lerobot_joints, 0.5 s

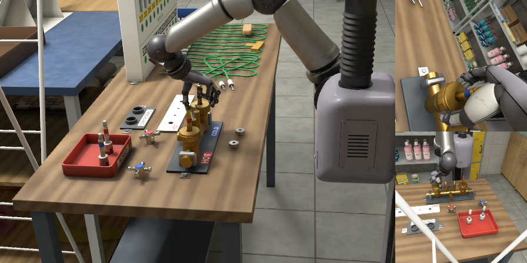R joints 150 -3 -3 92 -15 -90 151, 424 -223 885, 0 0 -100, -86 -52 0, 53, tips 13 7 104, 20 71 105, 5 72 104, -9 37 47. Torso joints 594. Base. Camera 168 1147 1495, 17 -88 -44, -99 -16 -6
{"j1.pos": 149.5, "j2.pos": -2.7, "j3.pos": -3.0, "j4.pos": 91.7, "j5.pos": -15.4, "j6.pos": -89.6, "j7.pos": 151.0, "grip.pos": 66, "thumb_x.pos": 13.4, "thumb_y.pos": 6.6, "thumb_z.pos": 104.2, "index_x.pos": 20.5, "index_y.pos": 71.5, "index_z.pos": 104.9, "middle_x.pos": 4.7, "middle_y.pos": 72.5, "middle_z.pos": 104.2, "ring_x.pos": -8.7, "ring_y.pos": 36.6, "ring_z.pos": 47.2, "t1.pos": 593.9, "forward.pos": 0.0, "left.pos": 0.0, "turn_left.pos": 0.0}

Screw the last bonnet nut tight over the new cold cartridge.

{"j1.pos": 167.1, "j2.pos": 1.7, "j3.pos": 7.2, "j4.pos": 116.9, "j5.pos": -47.6, "j6.pos": -61.4, "j7.pos": 118.3, "grip.pos": 73, "thumb_x.pos": 12.4, "thumb_y.pos": 3.6, "thumb_z.pos": 104.2, "index_x.pos": 20.4, "index_y.pos": 74.7, "index_z.pos": 104.9, "middle_x.pos": 4.7, "middle_y.pos": 74.9, "middle_z.pos": 105.2, "ring_x.pos": -8.7, "ring_y.pos": 34.4, "ring_z.pos": 54.7, "t1.pos": 594.6, "forward.pos": 0.0, "left.pos": -0.1, "turn_left.pos": 0.0}
